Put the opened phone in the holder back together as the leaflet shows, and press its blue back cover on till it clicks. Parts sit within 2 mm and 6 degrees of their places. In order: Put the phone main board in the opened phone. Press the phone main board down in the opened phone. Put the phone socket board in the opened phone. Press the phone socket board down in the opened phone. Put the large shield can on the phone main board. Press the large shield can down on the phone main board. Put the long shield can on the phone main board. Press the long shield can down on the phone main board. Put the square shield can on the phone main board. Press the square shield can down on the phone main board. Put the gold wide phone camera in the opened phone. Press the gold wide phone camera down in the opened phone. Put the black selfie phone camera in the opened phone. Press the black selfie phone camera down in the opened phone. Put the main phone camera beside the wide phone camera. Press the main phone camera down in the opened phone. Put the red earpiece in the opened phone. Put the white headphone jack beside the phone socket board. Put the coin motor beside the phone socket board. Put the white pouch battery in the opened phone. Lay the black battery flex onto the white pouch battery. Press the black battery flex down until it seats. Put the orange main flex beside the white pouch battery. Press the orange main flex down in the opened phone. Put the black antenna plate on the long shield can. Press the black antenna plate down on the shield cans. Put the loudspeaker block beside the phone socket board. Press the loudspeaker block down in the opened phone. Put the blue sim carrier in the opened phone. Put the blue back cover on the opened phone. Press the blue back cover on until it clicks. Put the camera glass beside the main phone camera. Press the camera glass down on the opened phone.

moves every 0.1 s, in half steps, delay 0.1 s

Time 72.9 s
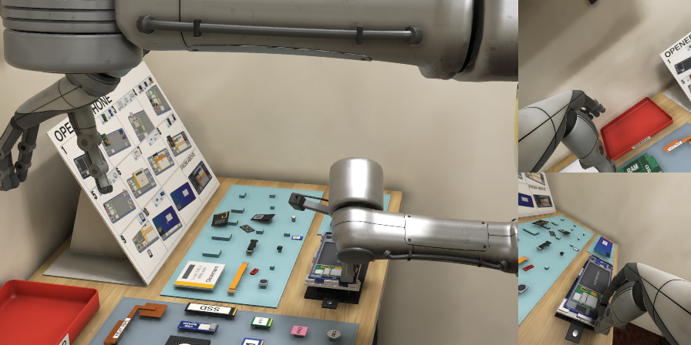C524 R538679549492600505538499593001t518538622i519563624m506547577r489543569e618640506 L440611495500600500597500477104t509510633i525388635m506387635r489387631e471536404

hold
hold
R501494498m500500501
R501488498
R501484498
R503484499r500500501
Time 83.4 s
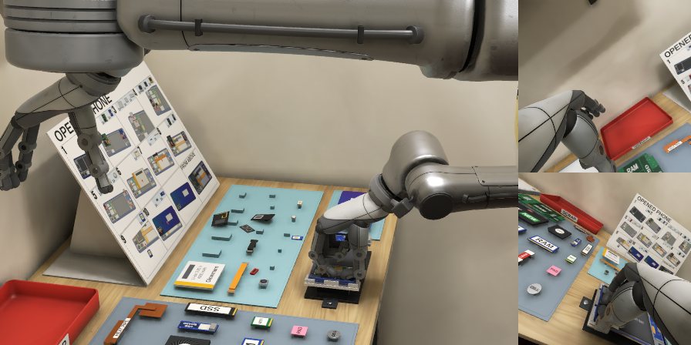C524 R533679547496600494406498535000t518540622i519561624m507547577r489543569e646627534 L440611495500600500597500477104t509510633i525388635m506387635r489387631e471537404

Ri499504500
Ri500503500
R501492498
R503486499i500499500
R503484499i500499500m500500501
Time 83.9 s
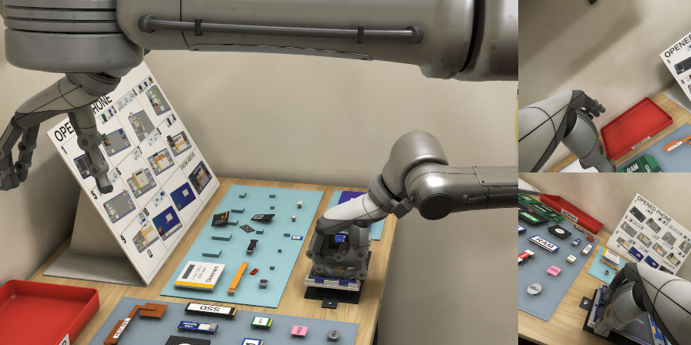C524 R533678547496600495406498535004t517537622i519566624m507547579r489543571e646627534 L440611495500600500597500477104t509510633i525388635m506387635r489387631e471537404

R501484498
hold
hold
R502498496r500500501
Rm499500501
R501498498501500503500t500498500i500501500
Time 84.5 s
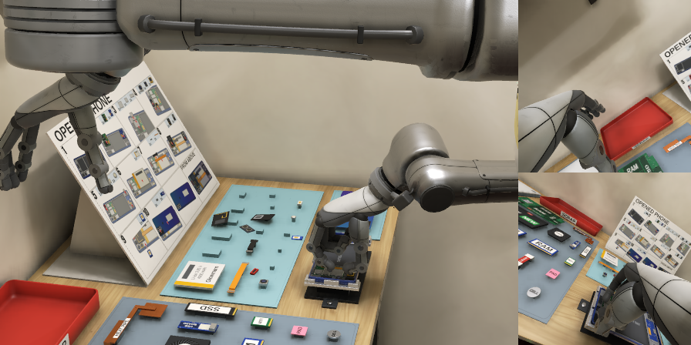C524 R533676547496600495406498535003t517537622i519565624m507547580r489543571e646627535 L440611495500600500597500477104t509510633i525388635m506387635r489387631e471537404

R493500501507500508500t499496500i499504500
R486500502513502514500
R482500500516502517500
R485502499516500517500
R492506498510500512500
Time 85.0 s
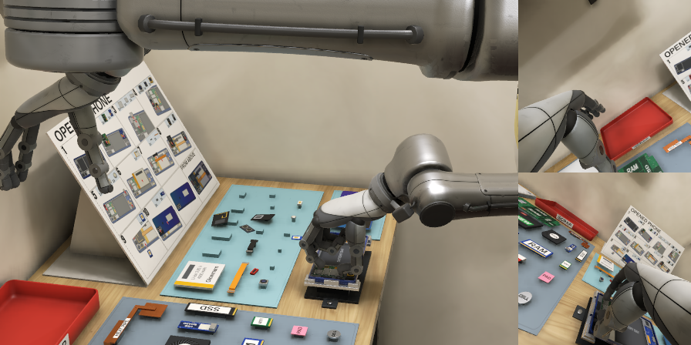C524 R529676548484599505407484534009t517533622i518569624m506547580r489543572e647628526 L440611495500600500597500477104t509510633i525388635m506387635r489387631e471537404

R498510499
R500506500500506500500
R502504501500510500500
R503510499500508500500
R504518497
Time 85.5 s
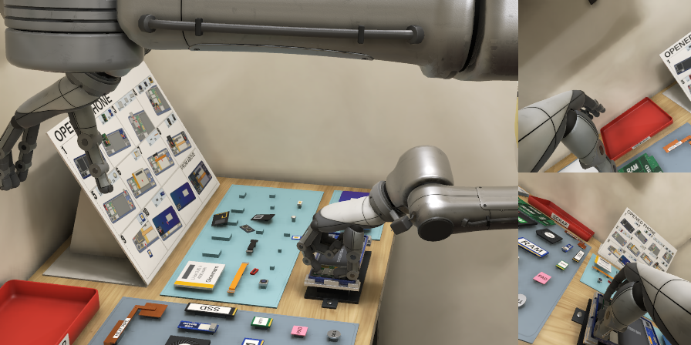C524 R528678548483598507410482539008t517534621i518569624m506547580r489543572e646630521 L440611495500600500597500477104t509510633i525388635m506387635r489387631e471537404

R501516498
hold
Rt499497503
hold
R500506500t499496504
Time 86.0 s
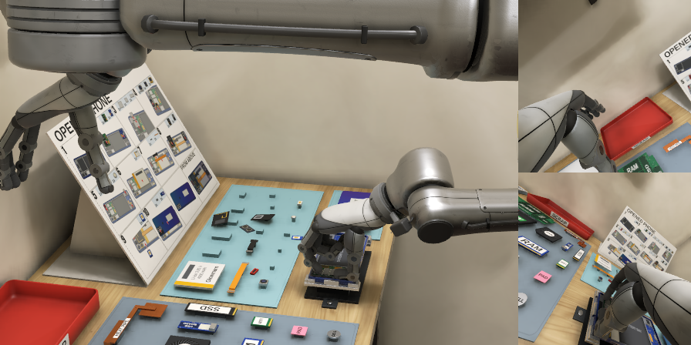C524 R529678548484598507409482538008t517534620i518569624m506547580r489543572e645630521 L440611495500600500597500477104t509510633i525388635m506387635r489387631e471537405

R500498500
R500488500
R501476498
R504466497t500499500
R504464497t500501499
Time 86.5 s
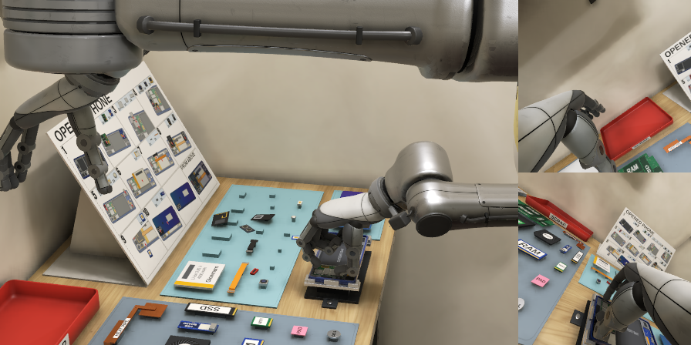C524 R528674548483598507410482539011t516531624i518569624m506547580r489543572e646630522 L440611495500600500597500477104t509510633i525388635m506387635r489387631e471537404

R503478499
R501492498t500501499
Rt500501499
hold
R498496499t500503500i500498500
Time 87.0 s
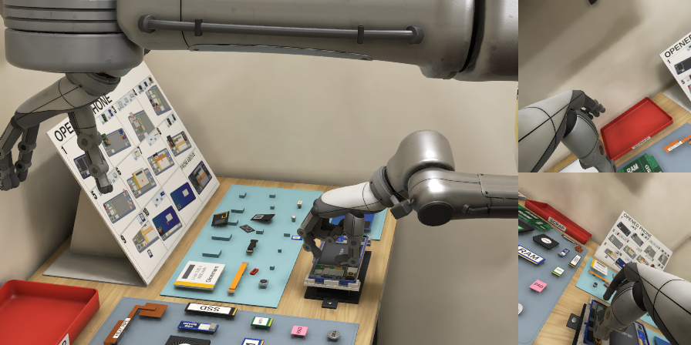C524 R528671548483598507410482539009t517533622i518569624m506547580r489543572e646629522 L440611495500600500597500477104t509510633i525388635m506387635r489387631e471537404

R480492503498500499500t500503499i500497499
R457488509496498495500t501511497i502490496m500500497r500500498
R428496517493494492500t500502499i500498499m500501500r500500499e417524570
R408508522491492491500t500507498i501493498m500501499r500500498e395522581
R409524523491492491500t499496501i499503502m500500502r500500501
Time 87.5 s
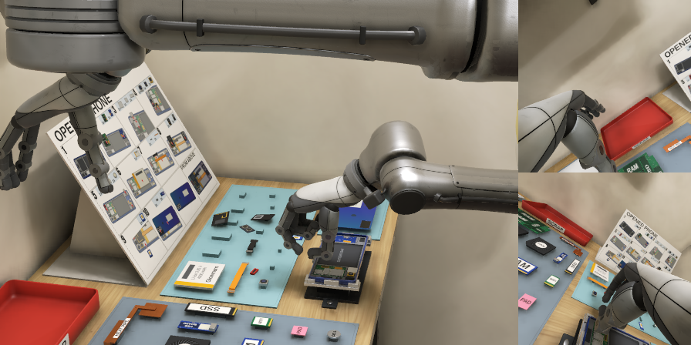C524 R514671552488599502408488536000t518539621i519563622m507547579r489543570e631634535 L440611495500600500597500477104t509510633i525388635m506387635r489387631e471537404

R425536520492492489500
R453538512493494492500t499495502
R478534504494496495500
R496520500
R501506498
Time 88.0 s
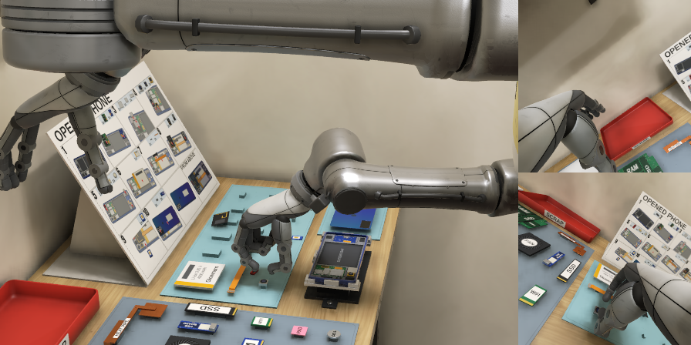C524 R503681555495600495405497532005t517536622i518566624m507547580r489543571e617635543 L440611495500600500597500477104t509510633i525388635m506387635r489387631e471536404

hold
hold
R502506496
R504512497500498500500
R504514497
R501512498
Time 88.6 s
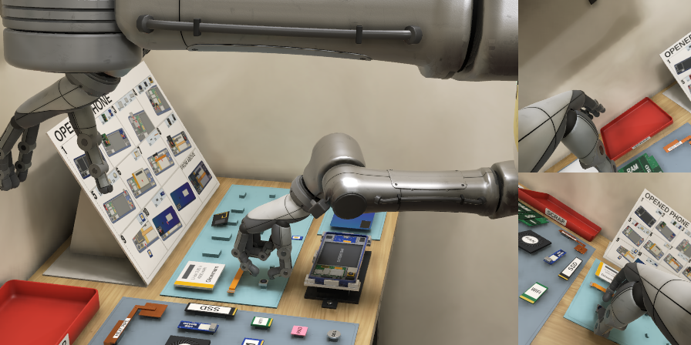C524 R503682555495600495405497531005t517535622i518566624m507547580r489543571e617635542 L440611495500600500597500477104t509510633i525388635m506387635r489387631e471536404

R501510498
R501504498
hold
hold
Rt500504500i500497500
Rt501505500i501495500
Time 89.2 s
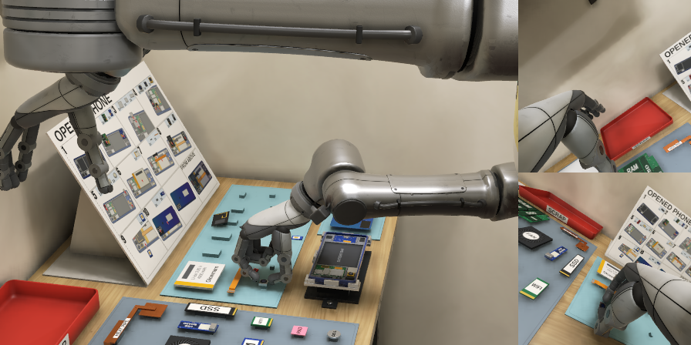C524 R503685555495600495405497531004t517536623i518565624m507547580r489543571e617635542 L440611495500600500597500477104t509510633i525388635m506387635r489387631e471536404

Rt501505500
Rt501506500i501495500
Rt500503499i500498499
Rt500503498i500497498m500500497r500500497
R501496498
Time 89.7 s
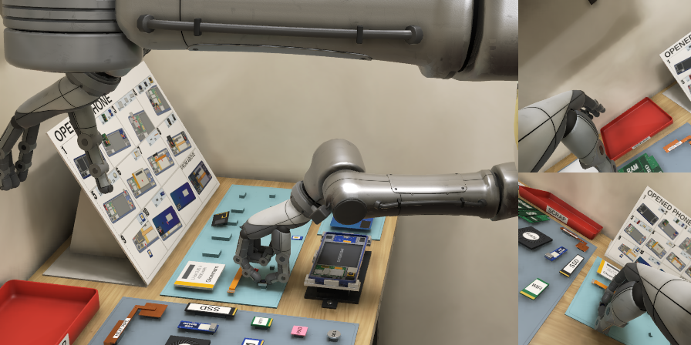C524 R503684555495600495405497531000t518539623i519563624m507547578r489544570e617635542 L440611495500600500597500477104t509510633i525388635m506387635r489387631e471536404

R501490498m500500496r500500497
R501482498m500500497r500501497
R502474496
R504478497
R503488499m500501499r500500499
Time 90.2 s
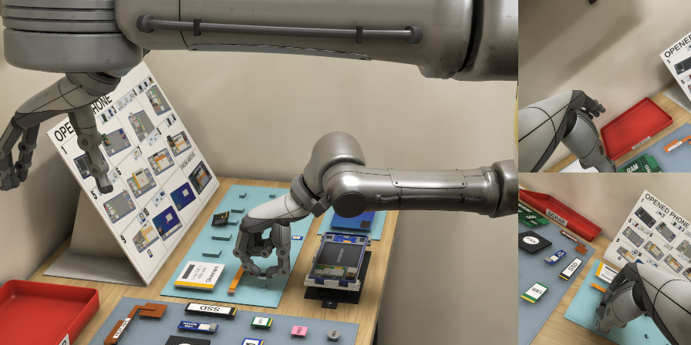C524 R503680554495600495405496531000t518539622i519563624m507547575r489544566e617635543 L440611495500600500597500477104t509510633i525388635m506387635r489387631e471536404

hold
hold
R501498498
R512488495501500498500
R530470490500500496500r500500501
R560462484498500495500t500502500i500498499m500500501
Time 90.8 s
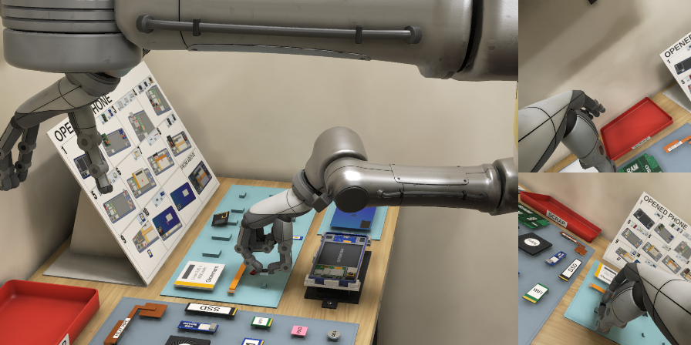C524 R505678554496600495405498531000t518539622i519563624m507548574r489544566e619634543 L440611495500600500597500477104t509510633i525388635m506387635r489387631e471536404

R593468476497502492500
R611482472497502489500m500500502r500500501
R613494472497500487500t500502499
R596506475497500489500r500500502
R568516481497500492500m500500501
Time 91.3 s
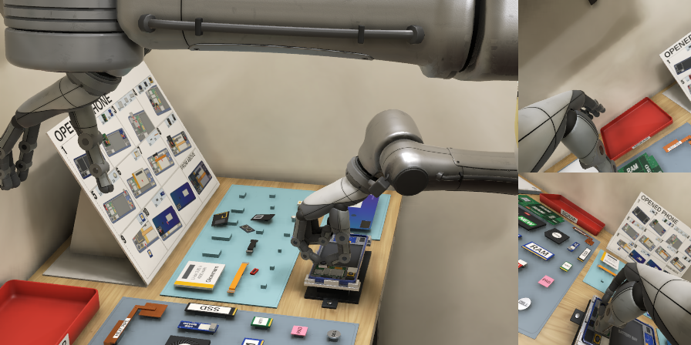C524 R533674547505600492406507532000t518539623i519563624m507547576r489544568e641628539 L440611495500600500597500477104t509510633i525388635m506387635r489387631e471536404

R540518487499500493500
R519514494
R505508498m500500501
R501502498498500499500
hold
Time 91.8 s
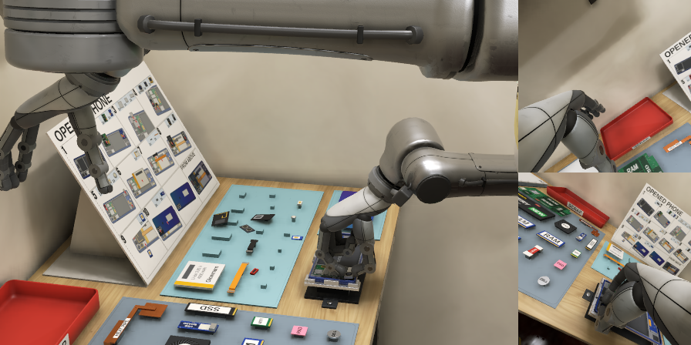C524 R537677546507599492406510532000t518539623i519563624m507547577r489544568e645627537 L440611495500600500597500477104t509510633i525388635m506387635r489387631e471537404

hold
hold
R503502499
R503504499499498502500
R503504499
R501502498
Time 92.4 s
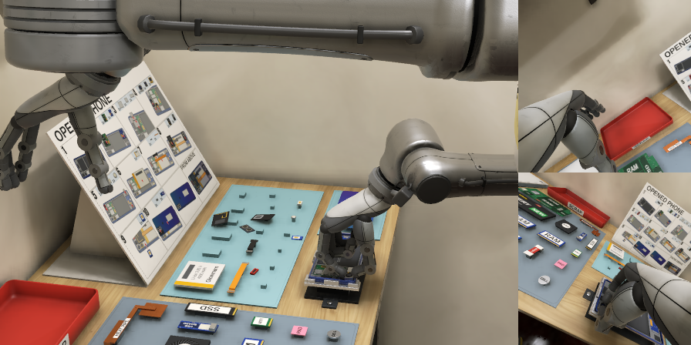C524 R537678546507599491405509531000t518539623i519563624m507547577r489544568e645626538 L440611495500600500597500477104t509510633i525388635m506387635r489387631e471537404

hold
Rt500501499i500499499
Rt500501500
Rt500499500i500501500
hold
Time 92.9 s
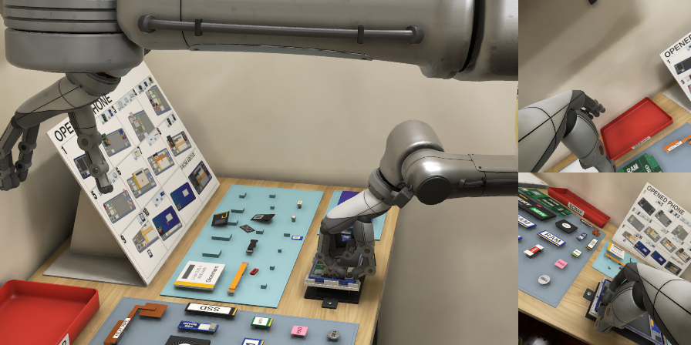C524 R537678546507599491405509531000t518539623i519563624m507547577r489544568e645626538 L440611495500600500597500477104t509510633i525388635m506387635r489387631e471537404

Ri500502500
Rt500497500m500500501r500500501
Rm500500502r500499502
Rm500500502r500499502
Rm500500502
R501494498r500500501
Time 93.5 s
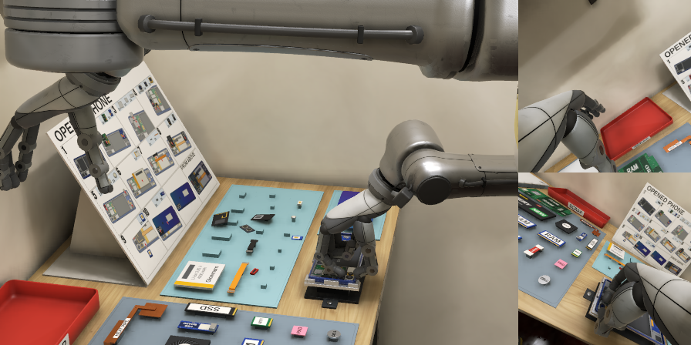C524 R537678546507599491405509531004t517536623i519565624m507547580r489543571e645626538 L440611495500600500597500477104t509510633i525388635m506387635r489387631e471537404

R501490498
R501486498
R501484498
R501488498
hold
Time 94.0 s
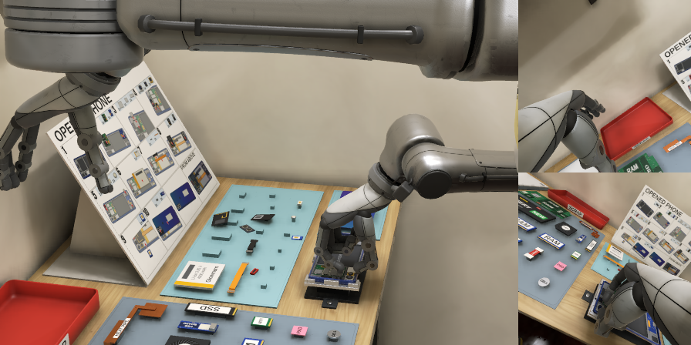C524 R537675546507599491405509531005t517536623i519565624m507547580r489543571e645626539 L440611495500600500597500477104t509510633i525388635m506387635r489387631e471537404

hold
hold
R496500500509500514500t499497500i499503500
R488502501518500527500
R487502500521500533500
R487502498519502532500i500501500
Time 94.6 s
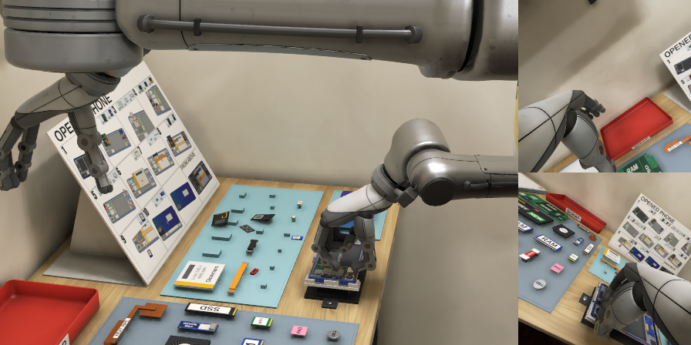C524 R534676547495600499405496531008t517533623i518568624m507547580r489543571e649626530 L440611495500600500597500477104t509510633i525388635m506387635r489387631e471537404

R494506499511502522500
R498512499504500509500
R500518500
R501520498
R503518499
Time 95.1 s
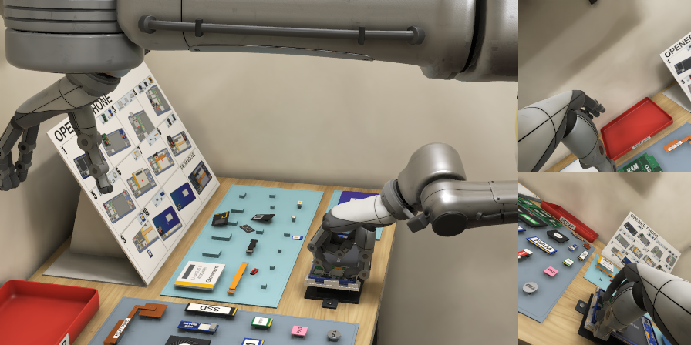C524 R532678548482598506407482531009t517533621i518568624m507547580r489543571e651627523 L440611495500600500597500477104t509510633i525388635m506387635r489387631e471537404

hold
hold
Rt499498503
R498506499t499497503
R498498499t499497504
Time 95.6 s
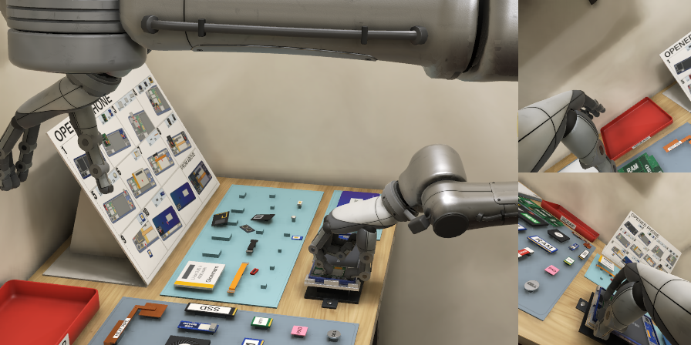C524 R533678547483598505407482531008t517534621i518568624m507547580r489543571e651627524 L440611495500600500597500477104t509510633i525388635m506387635r489387631e471537405

R500488500
R501478498
R503468499
R504464497t500501499
R504476497t501501498
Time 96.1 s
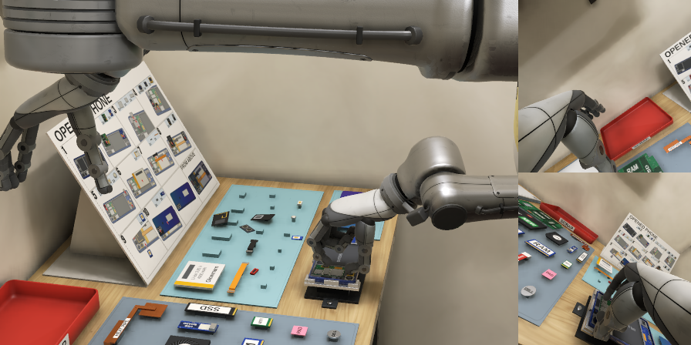C524 R532672548483598506407482531010t516531624i518568624m507547580r489543571e651626525 L440611495500600500597500477104t509510633i525388635m506387635r489387631e471537404

hold
hold
hold
R482486509496486482500t500502500i500498500
R462476517490468463500t500503499i500497499
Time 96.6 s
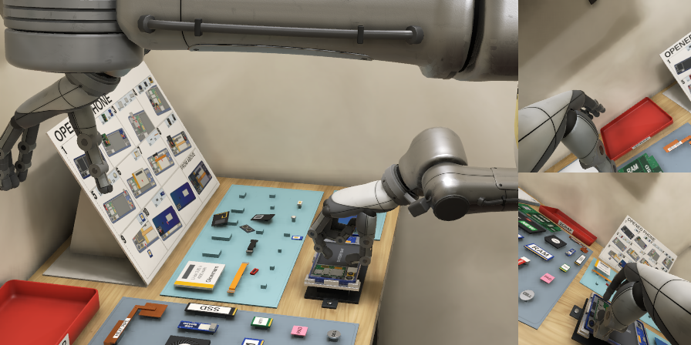C524 R532670548487599504405486528009t517533622i518568624m507547580r489543571e649626531 L440611495500600500597500477104t509510633i525388635m506387635r489387631e471537404

R438474529491448453500t501510497i502490496m500500498r500500498
R424482539492434449500t500501500i500499500m499500500r500500501
R416488545499426454500t500505499i501495498m500500499r500500499
R416496545501426467500t499497502i499504502m500500501r500500501
R420508542498426486500m500500501
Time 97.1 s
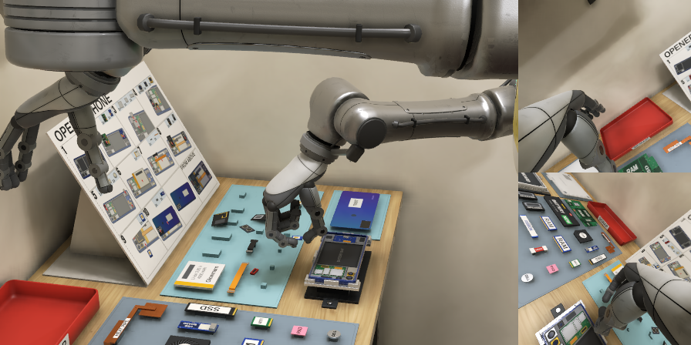C524 R514668558525597505407525472000t518538621i519562622m507547579r489543570e610612580 L440611495500600500597500477104t509510633i525388635m506387635r489387631e471536404

R426522539493426501500i499504502e396458546
R442540535486428515500e426474523
R458550530477432522500t500499500e444486509
R477550522472444524500e460498500
R490542511470462523500
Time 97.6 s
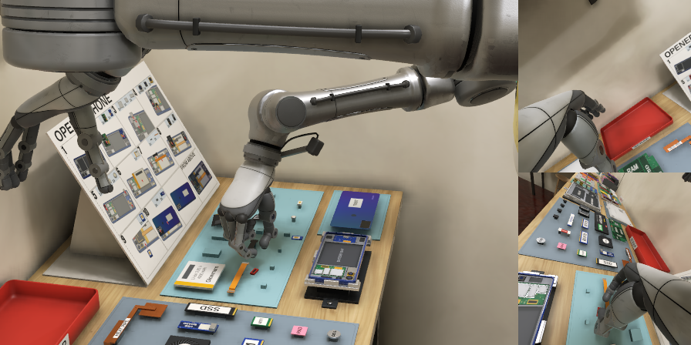C524 R499679567510599502440508420005t517535622i518566624m507547580r489543571e592606587 L440611495500600500597500477104t509510633i525388635m506387635r489387631e471536404

R498524504481480515500
hold
R502498496499498502500
R502498496500500500500
hold
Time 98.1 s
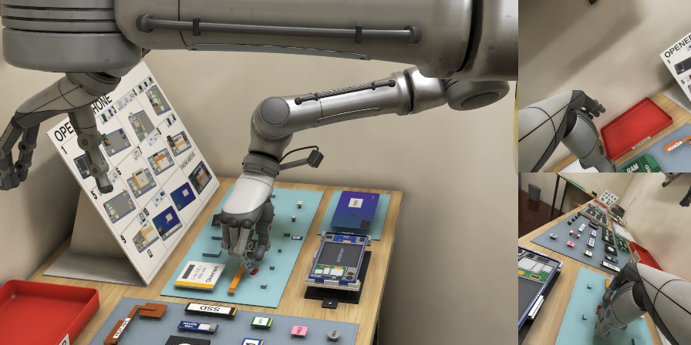C524 R498683567503600494447497415005t517535622i518566624m507547580r489543571e590607586 L440611495500600500597500477104t509510633i525388635m506387635r489387631e471536404

R500500500
R500506500
R501512498
R502514496
R502512496
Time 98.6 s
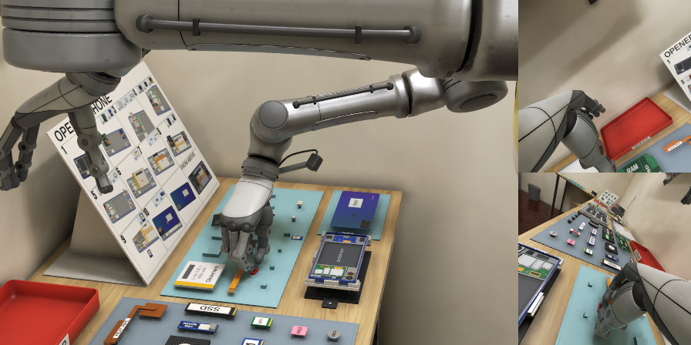C524 R498685567504600494447497415005t517535622i518566624m507547580r489543571e589608585 L440611495500600500597500477104t509510633i525388635m506387635r489387631e471536404

R501508498
hold
R504500497
R504498497t500502500i500498500
Rt501505500i501495500
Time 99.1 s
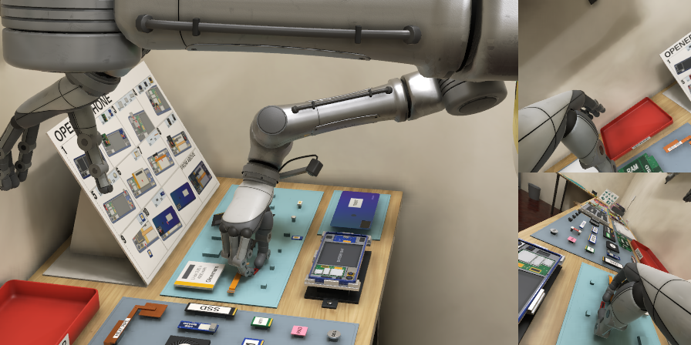C524 R498687567504600494447497415005t517535622i518566624m507547580r489543571e589609584 L440611495500600500597500477104t509510633i525388635m506387635r489387631e471536404

Rt501505500
Rt500501500i500499500
Rt500504498i500497498m500500499r500500499
Rm500500497r500500497
Rt501505498i501495498m500500496
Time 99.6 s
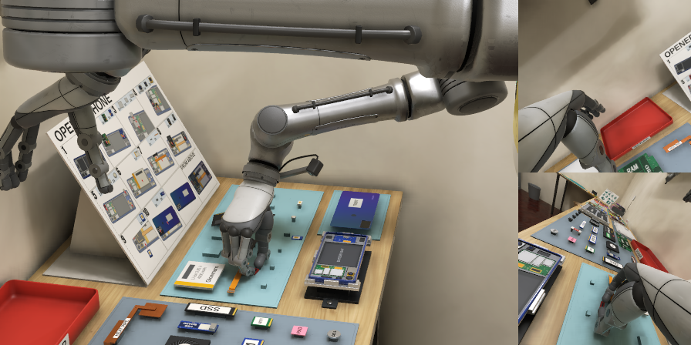C524 R498687567504600494447497415003t517537623i519564624m507547579r489544570e589609584 L440611495500600500597500477104t509510633i525388635m506387635r489387631e471536404

R501492498r500500497
R501484498m500500497r500501497
R501476498i500495498
R502476496
R502482496
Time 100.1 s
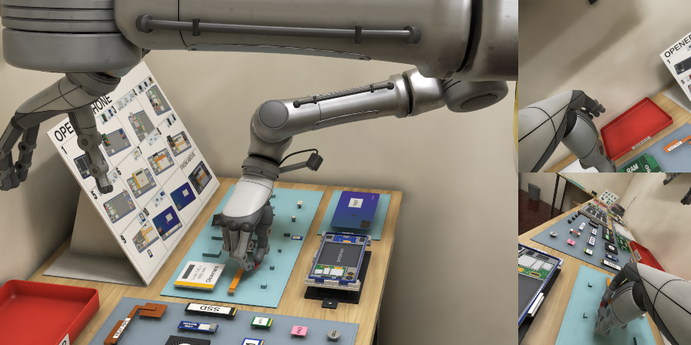C524 R498683567504600494447497415003t517537623i518564624m507547574r489544566e590607585 L440611495500600500597500477104t509510633i525388635m506387635r489387631e471536404

hold
hold
hold
R507484495501516498500t501504499i501496498
R516472490499534497500
R536466478498552499500m500500501r500500501
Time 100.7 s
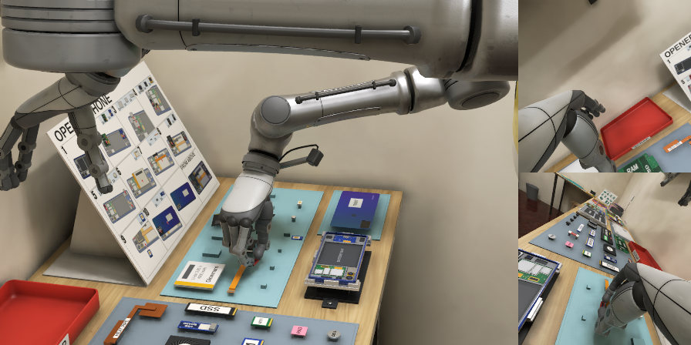C524 R499680567504600494440498420003t517537623i519564624m507547574r489544566e595606586 L440611495500600500597500477104t509510633i525388635m506387635r489387631e471536404

R553468467498564499500i500497499
R567474458496572498500t500503499e621532456
R572482452496574500500m500500501r500500501e624556420
R572490452496574500500e617570385
R569498452496574500500m500500502r500499501e604576353
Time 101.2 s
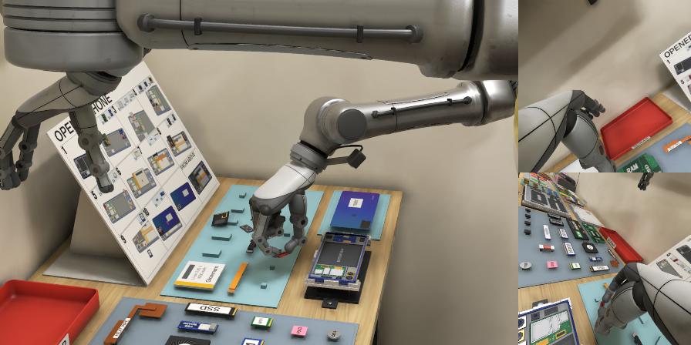C524 R514674557501599489405497468002t517537623i518564624m507547575r489544567e626616571 L440611495500600500597500477104t509510633i525388635m506387635r489387631e471536404

R561504459497574501500
R553508467498572499500r500500501
R540512475498560499500
R527516482498544499500
R514516489500524500500
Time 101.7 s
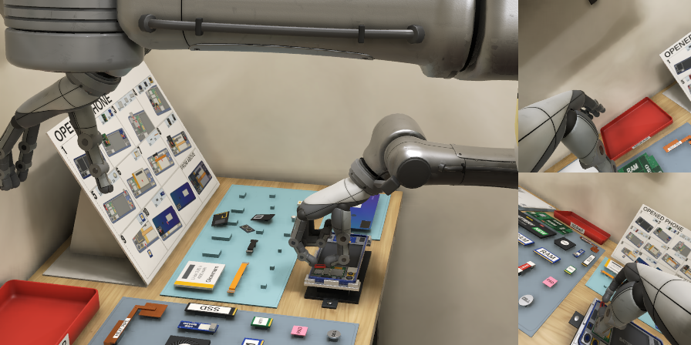C524 R527676548493599487405497531002t517537623i518564624m507547577r489544568e641630532 L440611495500600500597500477104t509510633i525388635m506387635r489387631e471536404

R506514496
hold
R501502498
hold
hold
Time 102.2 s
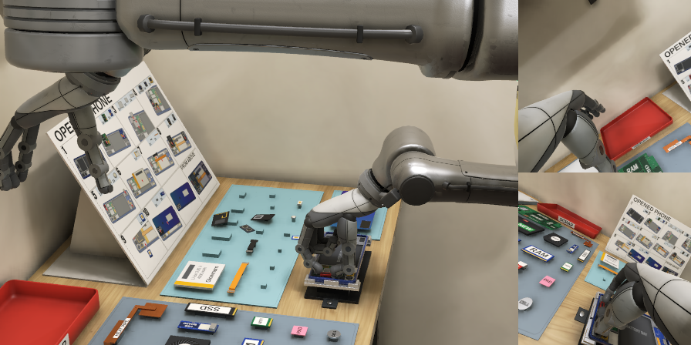C524 R528678548492599488406497534002t517537623i518564624m507547577r489544569e641631528 L440611495500600500597500477104t509510633i525388635m506387635r489387631e471536404

R502500496
R502504496500502500500
R501504498
R501502498
hold
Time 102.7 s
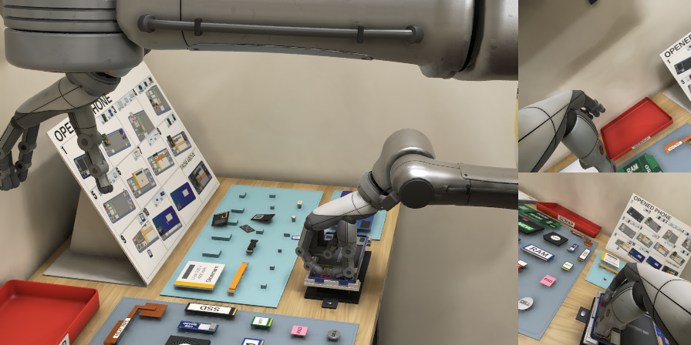C524 R528679548492599488406497535002t517537623i518564624m507547577r489544569e641631527 L440611495500600500597500477104t509510633i525388635m506387635r489387631e471536404

R503500499t500502499i500498499
Rt500501500i500499500
Rt500499500i500501500
R501500498
Rt500498500
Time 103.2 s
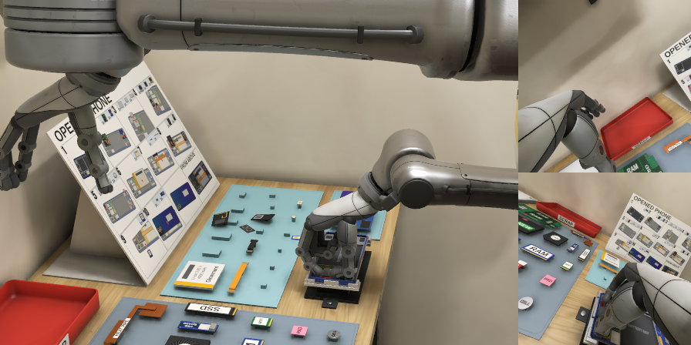C524 R528679548493599488406497535003t517537622i518565625m507547577r489544569e641631527 L440611495500600500597500477104t509510633i525388635m506387635r489387631e471536404

Rt500497501i500501500
Rt499495501i499503500
Rt499495501
Rt499495501
Rt499495501i500501500
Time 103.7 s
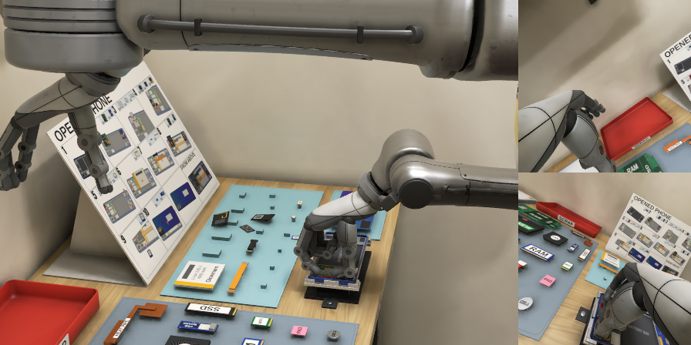C524 R528679548493599488406497535006t517535622i518568625m507547577r489544569e641631527 L440611495500600500597500477104t509510633i525388635m506387635r489387631e471536404

Rt499495501
R503494499t499495501
R504488497t499495501
R501478498t500498501
R501470498t500502499i500499499m500500502r500500501
R501476498t501504499r500499502
